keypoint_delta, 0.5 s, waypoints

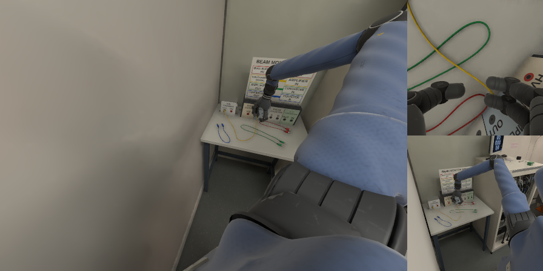R 421 584 893, -4 99 11, -26 -11 96, 30, tips 0 -27 159, 15 26 160, -15 26 160. Base. Head -39 40. Camera 662, 0 65 76, 100 0 0

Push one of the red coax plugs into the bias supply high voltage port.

R618499444492500516544497506t500500500i500500500m500500500 B500500499
